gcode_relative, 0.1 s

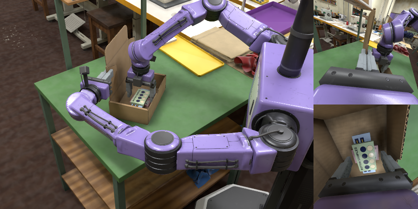R 542 -103 38, 0 0 -100, -100 4 0, 86. L 635 -13 187, -6 -100 -5, -100 6 3, 5. Base. Camera 226 894 884, 18 -74 -65, -96 -26 3

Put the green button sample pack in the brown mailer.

T1 G91 G1 X0.0 Y0.0 Z0.0 A0.0 B0.0 C0.0 S94.0
T2 G91 G1 X0.0 Y0.0 Z0.0 A0.0 B0.0 C0.0 S0.0
